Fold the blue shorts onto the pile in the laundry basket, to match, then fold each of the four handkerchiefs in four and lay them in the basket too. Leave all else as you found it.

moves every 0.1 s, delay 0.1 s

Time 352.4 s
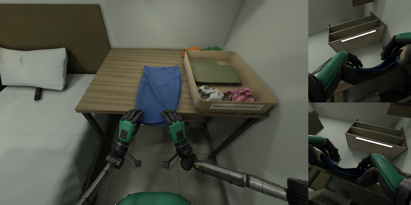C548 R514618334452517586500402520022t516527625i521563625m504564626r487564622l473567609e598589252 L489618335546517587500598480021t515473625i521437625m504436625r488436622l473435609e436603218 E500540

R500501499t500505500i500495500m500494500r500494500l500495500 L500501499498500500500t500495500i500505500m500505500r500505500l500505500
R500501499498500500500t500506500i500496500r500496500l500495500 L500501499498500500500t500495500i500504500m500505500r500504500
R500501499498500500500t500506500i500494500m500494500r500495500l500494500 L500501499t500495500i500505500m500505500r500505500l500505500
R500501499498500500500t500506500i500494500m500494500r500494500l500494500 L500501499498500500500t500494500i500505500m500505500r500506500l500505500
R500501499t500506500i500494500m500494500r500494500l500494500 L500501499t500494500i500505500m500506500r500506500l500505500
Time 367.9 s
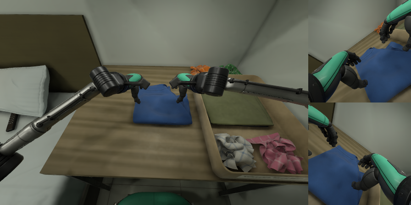C548 R528591344482597516485481597062t515509625i521585625m504586626r488586621l473588609e617541272 L491591344519597515480519404063t515492624i521414625m504414625r487413622l473412609e407575268 E500540

R503523473500501499500 L503522473
R502527474 L502526474
R501525476 L502524476
R500515484 L501516485
R500505494
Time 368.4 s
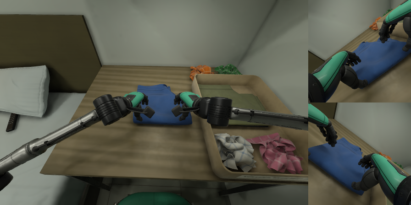C548 R530602330484597517487480597062t515508625i521585625m504586626r488586621l473588609e621546266 L493602329518597516480519404063t515492624i521414625m504414625r487413622l473412609e404578260 E500540

hold
L500500500
hold
hold
R500507499 L500507499
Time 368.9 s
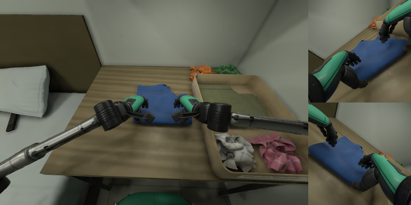C548 R530604328484597517487481597062t515508625i521585625m504586626r488586621l473588609e621546265 L493604328518597515480519404063t515492624i521414625m504414625r487413622l473412609e404579259 E500540

R500514499 L500514499
R501517499 L500517500
R501516500e498503502 L500516500
R500513500499500500500 L500513499
R500510500 L500510500
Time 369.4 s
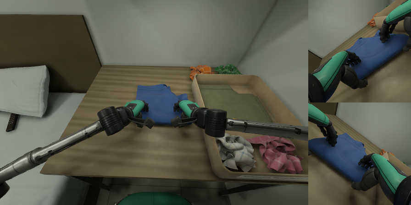C548 R531611328484597517487481597062t515508625i521585625m504586626r488586621l473588609e621548265 L493611328518597515480519404063t515492624i521414625m504414625r487413622l473412609e404580256 E500540

R500509500499500500500 L500508500499500501500
R500508500499500500500t500502500i500497500m500497500r500497500l500497500 L500508500t500497500i500503500m500503500r500503500l500503500
R500504499t500506500m500498500r500494500l500494500 L500505499t500495500m500501500r500506500l500506500
Rt500502500i500498500m500498500r500498500l500498500 Lt501488500i499507500m500503500r500506500l500506500
R500500499t500503500i500498500m500498500r500495500l500496500 L499501499t500497500i500504500m500504500r500503500l500502500
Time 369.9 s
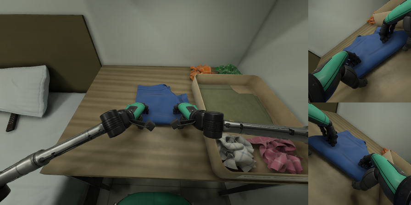C548 R530614328484597515486482598057t515511625i521583625m504584626r488583621l473584609e620550266 L493615328517597515479518404059t515489624i521416625m504415625r487417622l473416609e404581256 E500540

R500501501501500500500t500512499i500492500m500495499r500495500l500496500 L499501501500500499500t500492500i500505500m500503500r500504500l500503500
R500501502t500503500i500496500m500495500r500497500l500497500 L499501502501500499500t499501500i500502500r500502500l500501500
R500500502502500500500t500509499i500495499m500496499r499495500l500496500 L499501502502500500500t500498500i500505500m500505500r500504500l500503500
R500499502t501519496i500489498m500492499r499493500l500494500 L499501502
R501500502502500500500t502530492i499483497m500490498 L499501502501500500500t500497500i500505500m500505500r500504500l500504500
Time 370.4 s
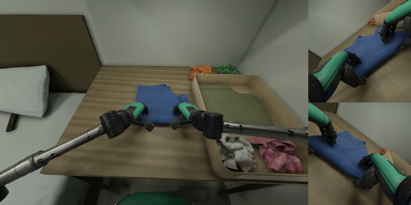C548 R530615328484597518486480597043t515519624i521577625m504579625r488578622l473579609e620550266 L492615328518597517480520404048t515483624i521421625m504420625r487422622l473420609e404581255 E500540

R501500503502500500500t502526492i499485497m500490498r500494500l500495500 L498501502502500499500t500498500i500504500m500505500
R500500502502500501500t501513496i500490498m500492499r500493500l500494500 L498500502502500499500t500493499i500504500m500502500r500504500l500504500
R500500502503500501500t500500501i500495500m500495500r500492500l500493500 L499500502502500500500t501478495i499512498m500505499r500504500l500504500
R501500502503500500500t500496503i500497501m500498501 L499500503503500500500t503465489i499519496m500509498r500504500l500504500
R501501502503500500500t499494503i500500501m500500501r500498500l500498500 L499500502503500499500t503467488i499519495m500511498r500504500l500504500
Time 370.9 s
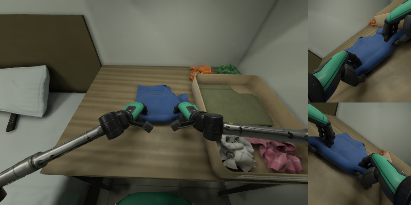C548 R531614330483596522486476596010t517541620i521564624m504567624r487568622l473569609e620551265 L492615330518596520480524405027t516470622i521430625m504426624r487427622l473425609e403581254 E500540

R500501502503500500500t499490503i500503501l500501500 L499500502503500499500i500515496m500510498r500506500l500505500
R500501502503500500500t498488503i500504501m500501501r500502500l500503500 L499501502503500499500t501490497m500507499r500507500l500506500
R500501502503500501500t498491503i500502501m500499501r500500499l500501500 L498501502503500499500t500494499i500512498r500506500l500506500e497498498
R501501503504500501500t499500500m500501500r500496500l500496500 L498500502504500499500t500495499r500505500l500505500e497498498
R501500503505500501500t500510498i500496499m500499500 L499500502505500499500m501505499r500504500l500504500
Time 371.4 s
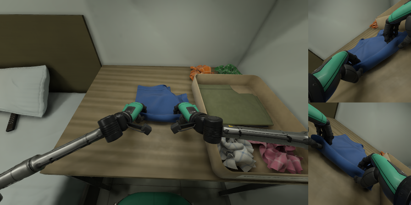C548 R530615331482595527486471595025t516527624i521567625m504567625r487567621l473570609e620552265 L491615331520594526480530407005t518455619i521435625m504435624r488435622l473433609e402581253 E500540

R500500502505500501500t501519495i500491498m500496499r500496500l500495500 L499501502505500499500t499495498r500504500l500504500
R500500502506500500500t502525491i500487496m500494498 L498501503505499499500t499492497i499512496m500505499
R500501502507500500500t502529487i500484494m500492497r500498500 L498502503506499499500t500488496i499514496m500506499
R500502502507500501500i499484494m500492497r500497500l500498500 L498502502508500499500t501484493i499516495m500507498r500502500
R501502502507501501500t502524488 L498501502508500499500t501480490i500519493m500508497l500501500
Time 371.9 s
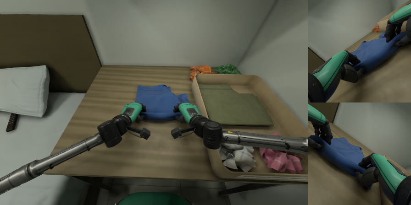C548 R530614332481591537487460591005t517543621i521562624m504563624r487563622l473564609e620554263 L491615332522591535481540410004t518455620i521436625m504437624r488439622l473438609e402582250 E500540

R501502502507501501500i499483494m500493498r500497500l500498500 L498501502507500499500m500509497r500503500l500502500
R501501502505500501500i500482494m500493498r500497500l500498500 L498502502504500499500t501482491i499519493m500508497
Rt502521489i500483494 Lt500483492l500502500
Rt502520491r500497499l500498500 Lt500485493i498518494m501507497r500502499
Ri499483494r500497499 L499501501500499500500t500483492i499519494m501508497
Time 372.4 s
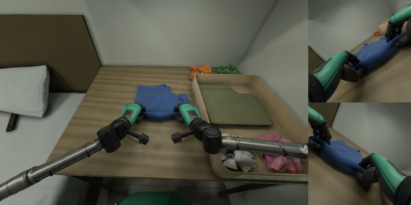C548 R531615333479587544488453587004t517543621i521562625m504562624r487561622l473561609e620556262 L491615333524587542481547414002t518455620i521436625m503438625r487441622l473440609e401583246 E500540

Rt501521490 Lt500481491i500520493
Rm500493497r500497500l500499500 Li500521493l500501500
Rt501520490 Lr500502500
Rt502525487i499480493m500491497 Lt501478488i498522491m500510496
Rt502526486 Lt501477488i498523491l500501500
Ri499479492r501497499 Lr500502499
Rt503527485m501490496l500499500 Lm501510496
Ri499478492r501496499 Lt501476487i499524491r500502499
Lm501511496l500501500
Rr500497499
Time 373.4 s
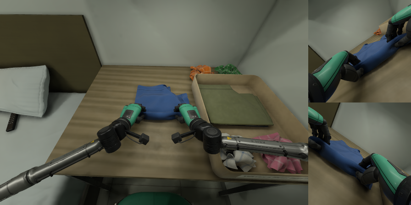C548 R531615333479587545488453587003t517543622i520562626m504561625r488558623l473558609e620556262 L491615333524587543482547414002t519454620i522436626m504438625r487443622l473442609e402583246 E500540

Rt503528485r500497499l499499500 Lr501503500
Ri501478491
Rm500490496 Lm501511495
Rr500497499l500499500 Lr500502499
Rt502529484
R500500501i498478491 L499500501
R500496501 L499495502
R500490502 L499490503
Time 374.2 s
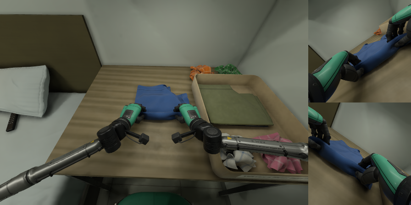C548 R531614333479587545488453587003t518543622i522562626m504561625r487558623l472557609e620556262 L491615333524587543482547414002t520455621i523436626m505439626r487444622l473443609e401583246 E500540

R500486502 L499486503i497525490l500501500
R500484502r500497499 L499484502t500475486
R500478505499500500500e502487503 L499477505
R501470509 L500470509499500500500m500511495
R501466511498500500500 L500466511e498488519
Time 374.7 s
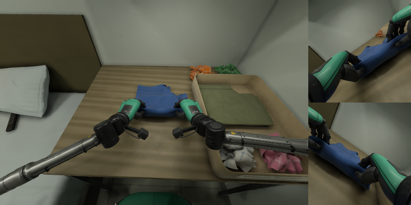C548 R531607335480587544488453588003t519543622i523562626m504560625r487557622l472557609e621553262 L490607334523587543482547414002t520455621i524437626m505439626r487444622l473444609e401581249 E500540

R501467511 L500467510498500500500
R500466511498500499500 L499466510498500501500
R500465511 L499466511
R501466512 L499466511499500500500
R501468513e500485505 L499467512
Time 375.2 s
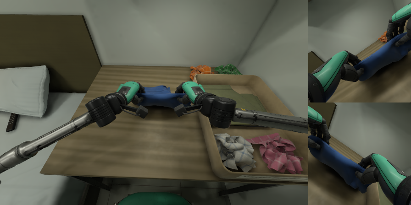C548 R531589340480589541487456589003t519543622i523562626m504560625r487557622l472557609e622545264 L490590340523589540481544412002t520455621i524437626m504439626r487444622l473444609e401576258 E500540

R501468513 L499468513
R501468513 L499469514
R501469513 L499469514
R501468514r501497499l500499500 L499468514
R501468514 L499468513e505486518
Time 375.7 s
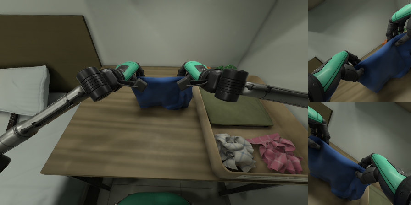C548 R531573347480589541487456589003t519543622i523562626m504560625r487557622l472557609e622539267 L490573347523589539481544412002t520455621i524437626m504439626r487444622l473444609e404571267 E500540

R501468513 L499468513
R501469511e497487506 L499469512501500500500
R501469510501500501500e498487504 L499469510
R501469508502500501500e498489503 L499470508502500500500
R501469508 L500469507
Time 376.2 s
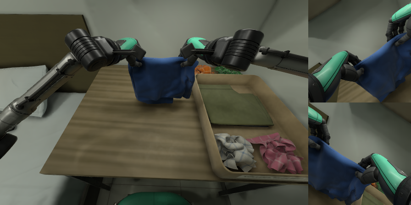C548 R531557353480589541487456589003t519543622i523562626m504560625r487556622l472556609e620532270 L490557353523589540481544412002t520455621i524437626m504439626r487444622l473444609e407564276 E500540

R501470508502501500500 L499470507502499499500
R501470508502501500500 L499470508502499499500
R501472506 L499472507
R501474504 L499474505
R501475503 L499475503
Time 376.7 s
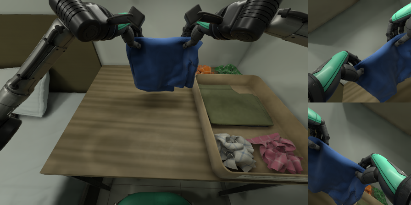C548 R531541357480588544488453588003t519543622i523562626m504560625r487556622l472556609e618528272 L490542357523588542481547413002t520455621i524437626m504439626r487444622l473444609e411558282 E500540

R501476503 L499477502
R500484502e499493501 L499484502
Re500496500
hold
hold
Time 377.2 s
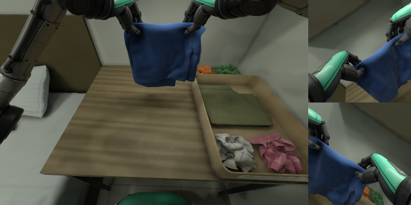C548 R531532358480588544488453588003t519543622i523562626m504560625r487556622l472556609e616524274 L490533358523588542481547414002t520455621i524437626m504439626r487444622l473444609e413554286 E500540

hold
hold
hold
hold
hold
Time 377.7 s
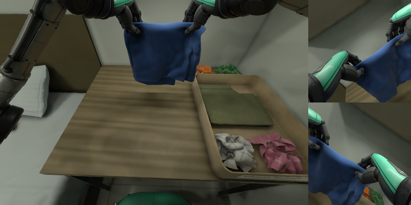C548 R531532358480588544488453588003t519543622i523562626m504560625r487556622l472556609e616524274 L490533358523587542482547414002t520455621i524437626m504439626r487444622l473444609e413554286 E500540

hold
hold
hold
hold
hold
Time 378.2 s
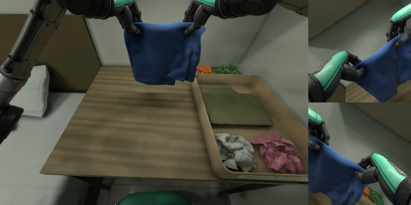C548 R531532358480588544488453588003t519543622i523562626m504560625r487556622l472556609e616524274 L490533358523587542482547414002t520455621i524437626m504439626r487444622l473444609e413554286 E500540

hold
hold
hold
hold
hold
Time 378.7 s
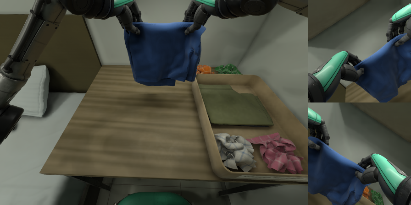C548 R531532358480588544488453588003t519543622i523562626m504560625r487556622l472556609e616524274 L490533358523587542482547414002t520455621i524437626m504439626r487444622l473444609e413554286 E500540

hold
hold
hold
hold
hold
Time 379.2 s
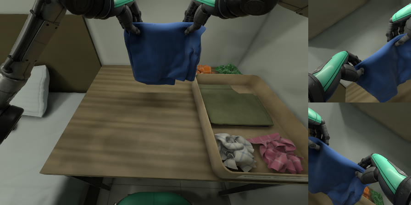C548 R531532358480588544488453588003t519543622i523562626m504560625r487556622l472556609e616524274 L490533358523587542482547414002t520455621i524437626m504439626r487444622l473444609e413554286 E500540

hold
hold
hold
hold
hold
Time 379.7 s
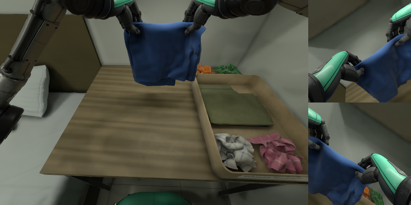C548 R531532358480588544488453588003t519543622i523562626m504560625r487556622l472556609e616524274 L490533358523587542482547414002t520455621i524437626m504439626r487444622l473444609e413554286 E500540

hold
hold
hold
R505498512502498501500 L503498510502498500500
R510497524503497501500 L508497520503497500500
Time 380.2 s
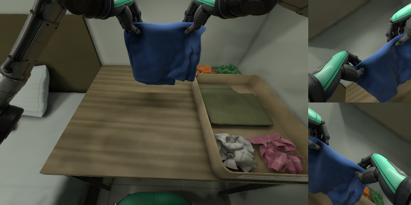C548 R531532358480588544488453588003t519543622i523562626m504560625r487556622l472556609e616524274 L490533358523587542482547414002t520455621i524437626m504439626r487444622l473444609e413554286 E500540

R512497531504497501500 L511497525504496500500
R512497532504496501500 L511497525504496500500e514495508
R512496531504496501500 L510496524504496499500e514494508
R511496530504496501500 L510495524505496499500
R511497530505497501500 L510497524505496499500
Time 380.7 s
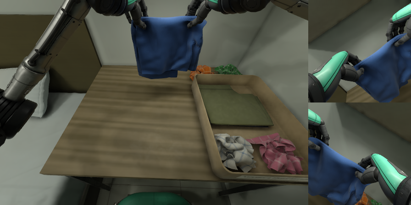C548 R536531373475585547483448584003t519543622i523562626m504560625r487556622l472556609e615526276 L495531370521585549487552415002t520455621i524437626m504439626r487444622l473444609e420552290 E500540

R512496530505497501500 L510496525504496500500
R512496531504496501500i497477491e493498507 L511497525504496500500
R512496531504496501500 L511497524505496499500
R512496530505497501500 L510496524505496499500
R511496530505497501500t500530484m500489496 L510495524504496500500
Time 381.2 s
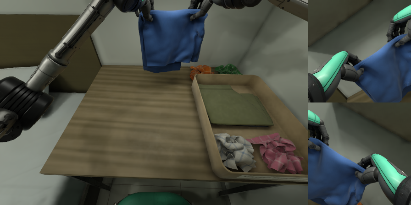C548 R541529389471581551478443579003t520543622i525561626m504560625r488556622l472556609e611526280 L500530384518581556493558419002t520455621i524437626m504439626r487444622l473444609e430550295 E500540

R511496531504496501500 L511496524504496500500
R512496531504496502500m501489495 L511496524505496499500
R512496530505497502500t500531483r500497499l500499500 L511497525505496499500
R512496531505497501500 L511496524505496500500
R512496531504497500500 L510496524505496500500
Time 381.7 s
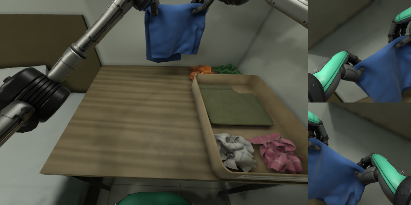C548 R546528405465577554474437573003t521542622i526561626m504559626r487556622l472556609e602528287 L506528397514577562499563422002t520455621i524437626m504439626r487444622l473444609e441546298 E500540

R511497528504497501500 L509496523504496499500e521486503
R507498517 L506498514503497499500
R503499506 L502498504
R501499500
hold
